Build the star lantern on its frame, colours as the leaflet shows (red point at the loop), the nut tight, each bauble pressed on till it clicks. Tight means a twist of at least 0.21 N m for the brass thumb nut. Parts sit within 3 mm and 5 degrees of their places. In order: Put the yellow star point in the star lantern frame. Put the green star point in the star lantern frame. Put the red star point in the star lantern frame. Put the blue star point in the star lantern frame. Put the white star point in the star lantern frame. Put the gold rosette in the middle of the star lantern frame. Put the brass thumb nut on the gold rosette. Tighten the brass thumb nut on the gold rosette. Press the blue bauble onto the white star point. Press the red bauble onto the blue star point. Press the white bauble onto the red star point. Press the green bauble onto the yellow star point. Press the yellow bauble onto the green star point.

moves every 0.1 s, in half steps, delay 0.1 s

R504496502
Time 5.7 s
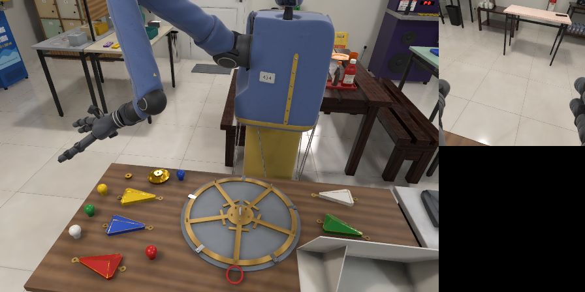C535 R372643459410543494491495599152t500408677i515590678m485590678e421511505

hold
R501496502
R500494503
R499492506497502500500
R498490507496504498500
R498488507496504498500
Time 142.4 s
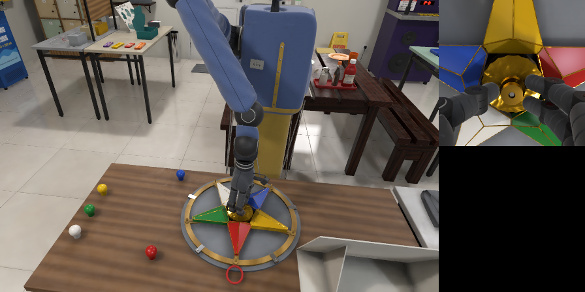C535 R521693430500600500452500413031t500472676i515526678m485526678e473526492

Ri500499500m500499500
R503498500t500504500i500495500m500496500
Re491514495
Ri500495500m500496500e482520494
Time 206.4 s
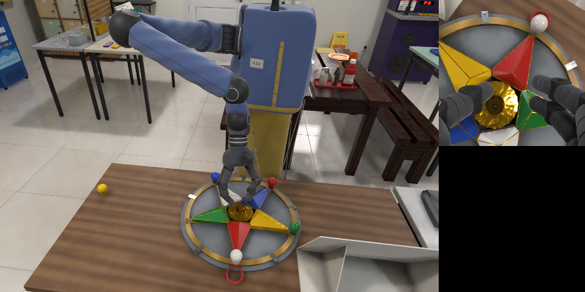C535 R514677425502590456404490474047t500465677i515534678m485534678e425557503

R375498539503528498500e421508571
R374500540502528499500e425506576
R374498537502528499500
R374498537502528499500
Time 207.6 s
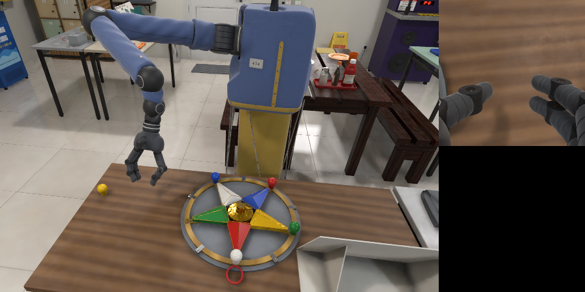C535 R429677449482591462407497536047t500465677i515534678m485534678e381564558

R378512539497528500500e471528576
R377520537497528500500
R384526537497526500500
R395530534496524501500
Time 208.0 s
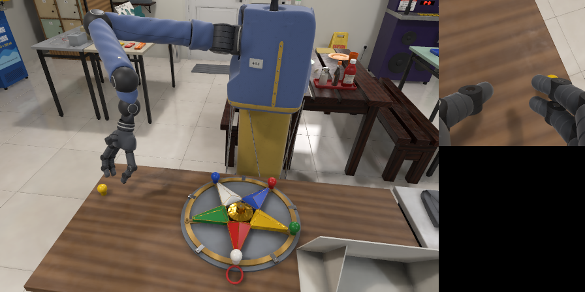C535 R405680456477590464415499552047t500465677i515534678m485534678e373570576

R423522525497516502500
R451514515498510501500e494512522
R479504506498506501500
hold
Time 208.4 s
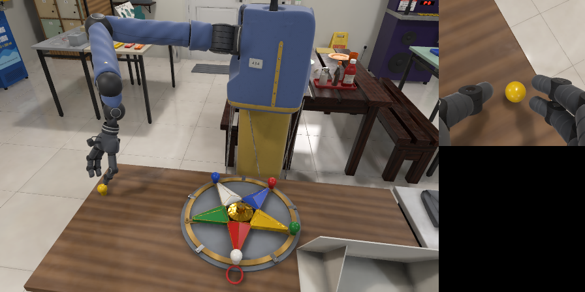C535 R386686462472590466423500563047t500465677i515534678m485534678e370575586

R504496502
hold
R501498502
R501510502
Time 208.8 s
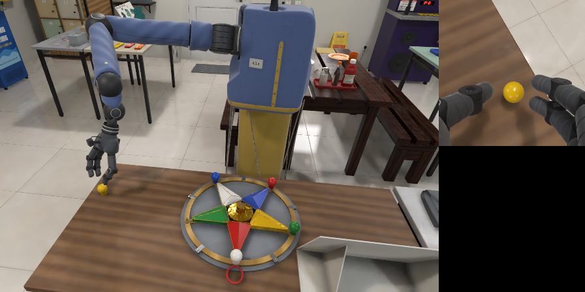C535 R386686462472590466423500564047t500465677i515534678m485534678e370575586

R500526503
R500546503
R500556503e496542495
R500550503e496542498
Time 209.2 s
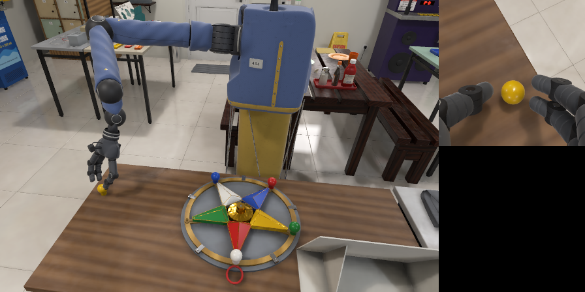C535 R386694462472590466423500564047t500465677i515534678m485534678e370577585

R501536504
R504514502498500501500
R504502502
hold
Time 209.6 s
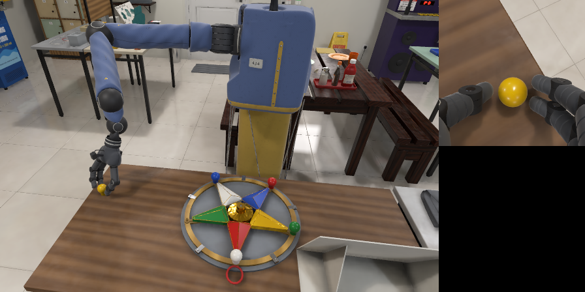C535 R386701462471589466423500564047t500465677i515534678m485534678e370583584

hold
hold
Rt500504500i500496500m500496500
Rt500505500i500495500m500495500
Rt500505500i500495500m500495500
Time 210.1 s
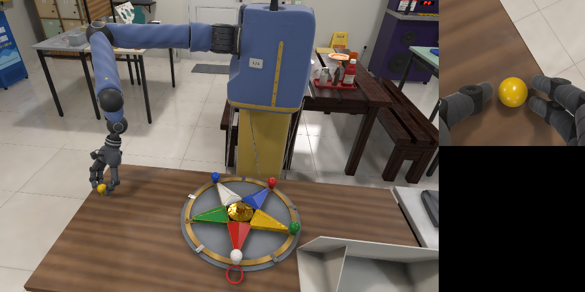C535 R385701462471589466423500564044t500466677i515533678m485533678e370583584

Rt500505500i500495500m500495500
Rt500505500i500495500m500495500
R503494500t500505500i500495500m500495500
R507480499500498500500t500505500i500495500m500495500
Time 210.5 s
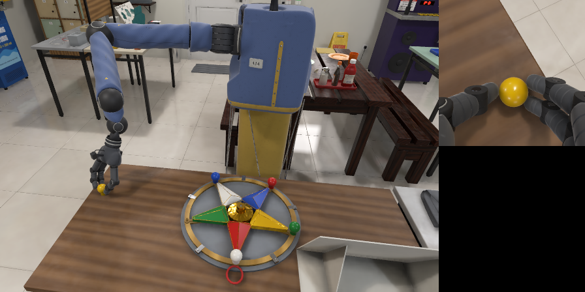C535 R386701462471589466423500564033t500472676i515527678m485527678e370583584

R516464495t500499500i500499500m500495500
R551458481t500508497i500493498m500494498
R586462464500498500500t500518493i500487495m500488495e517476431
R610468450501496502500t500523491i500483494m500485494
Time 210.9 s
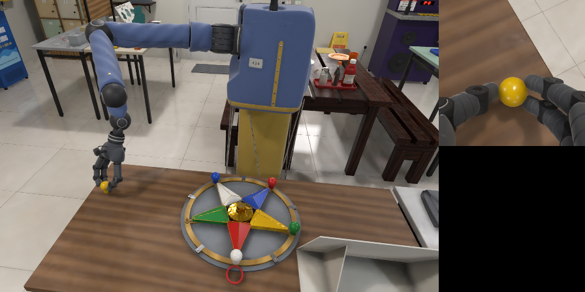C535 R393694459472589465422501563028t500474676i515525678m485524678e371581582

R618474446501496502500t500517494i500488496m500489496
R618480449500496500500t500517494i500487496m500488496e537482398
R619480448500496500500e545476394
R619478448500496500500e549478396
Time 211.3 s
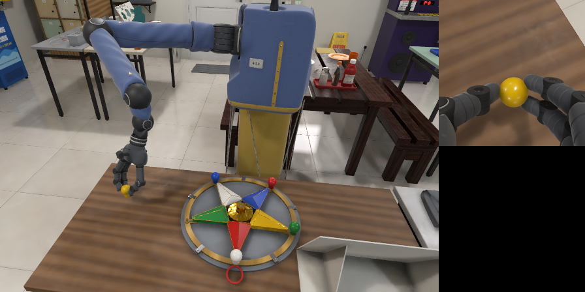C535 R418690448473589464420500561026t500475676i515524678m485524678e377575561

R619478448502496499500e554484397
R619478448502496499500e558482402
R618480449500496500500e563486402
R618478449500496500500e567486407
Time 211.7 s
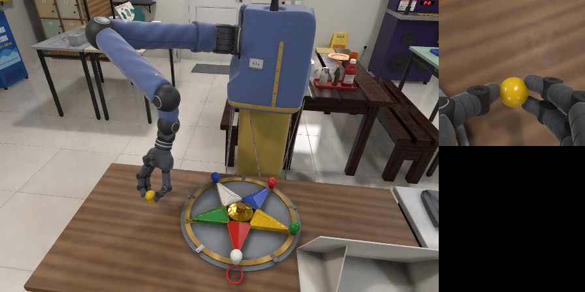C535 R440686438474590464419500558026t500475676i515524678m485524678e390570537

R620480449500496500500e573488408
R611492454500496500500e572498416
R598506459499496498500e564504430
R560522476e538520455
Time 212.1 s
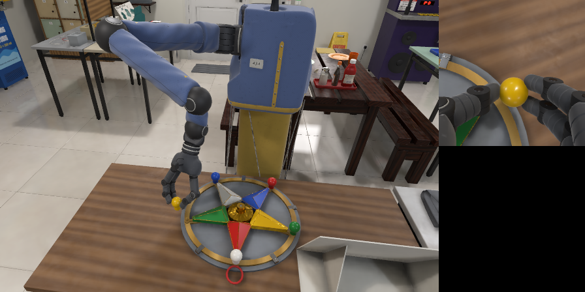C535 R468684425475590463417500556026t500475676i515524678m485524678e407566517

R525528490t500518493i500486495m500487496
R506520501t500519493i500485495m500486496
hold
hold
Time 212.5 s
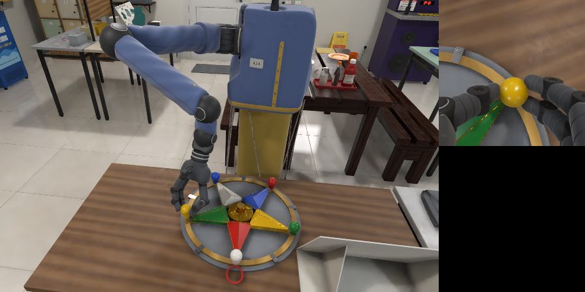C535 R473689423475590463417500555026t500475676i515524678m485524678e412570510

Rm500486495
hold
hold
R501500502
